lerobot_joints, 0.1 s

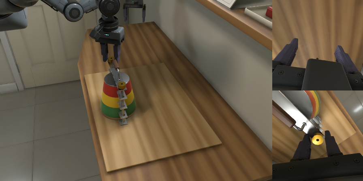R joints 110 39 -114 132 -72 5 125, 352 -172 190, 0 0 -100, -82 58 0, 36. L joints 38 6 6 72 1 -111 55, 616 336 119, 0 0 -100, 91 -42 0, 94. Torso joints 655. Base. Camera 172 -986 673, 26 75 -61, 95 -32 0
{"right_j1.pos": 110.4, "right_j2.pos": 39.4, "right_j3.pos": -114.2, "right_j4.pos": 131.8, "right_j5.pos": -71.8, "right_j6.pos": 4.5, "right_j7.pos": 125.1, "right_grip.pos": 38, "left_j1.pos": 37.7, "left_j2.pos": 5.7, "left_j3.pos": 6.4, "left_j4.pos": 72.5, "left_j5.pos": 1.2, "left_j6.pos": -110.5, "left_j7.pos": 55.3, "left_grip.pos": 100, "t1.pos": 655.2, "forward.pos": 0.0, "left.pos": 0.0, "turn_left.pos": 0.0}

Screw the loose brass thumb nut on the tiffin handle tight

{"right_j1.pos": 112.7, "right_j2.pos": 39.3, "right_j3.pos": -113.9, "right_j4.pos": 132.4, "right_j5.pos": -71.9, "right_j6.pos": 6.8, "right_j7.pos": 125.9, "right_grip.pos": 38, "left_j1.pos": 37.8, "left_j2.pos": 5.7, "left_j3.pos": 6.4, "left_j4.pos": 72.6, "left_j5.pos": 1.2, "left_j6.pos": -110.7, "left_j7.pos": 55.3, "left_grip.pos": 100, "t1.pos": 654.0, "forward.pos": 0.0, "left.pos": 0.1, "turn_left.pos": 0.0}
